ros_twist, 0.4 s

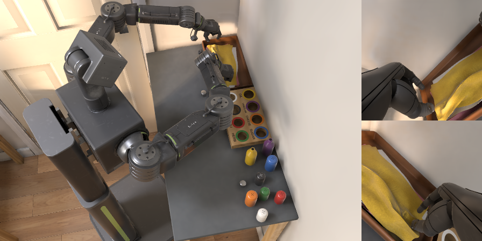R 605 68 46, -1 10 -100, 94 -35 -5, 7, tips 12 26 105, 13 53 106, 5 36 62, -8 34 55, -18 33 49. L 671 227 118, 15 9 -98, -91 41 -10, 17, tips 12 -19 105, 13 -61 106, 5 -36 62, -8 -34 55, -18 -33 50. Base. Camera -55 -671 1311, 26 46 -85, 81 -58 -6

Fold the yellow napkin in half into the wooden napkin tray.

right_twist: {linear: {x: 0.004, y: -0.004, z: -0.025}, angular: {x: 0.01, y: 0.02, z: 0.00}}
right_gripper: {position: 0.012}
right_thumb: {thumb_x: 0.000, thumb_y: 0.000, thumb_z: 0.000}
right_index: {index_x: 0.000, index_y: 0.000, index_z: 0.000}
right_middle: {middle_x: 0.000, middle_y: 0.000, middle_z: 0.000}
right_ring: {ring_x: 0.000, ring_y: 0.000, ring_z: 0.000}
right_little: {little_x: 0.000, little_y: 0.000, little_z: 0.003}
left_twist: {linear: {x: 0.000, y: 0.000, z: 0.000}, angular: {x: 0.00, y: 0.00, z: 0.00}}
left_gripper: {position: 0.017}
left_thumb: {thumb_x: 0.000, thumb_y: 0.000, thumb_z: 0.000}
left_index: {index_x: 0.000, index_y: 0.000, index_z: 0.000}
left_middle: {middle_x: 0.000, middle_y: 0.000, middle_z: 0.000}
left_ring: {ring_x: 0.000, ring_y: 0.000, ring_z: 0.000}
left_little: {little_x: 0.000, little_y: 0.000, little_z: 0.000}
cmd_vel: {linear: {x: 0.000, y: 0.000}, angular: {z: 0.000}}
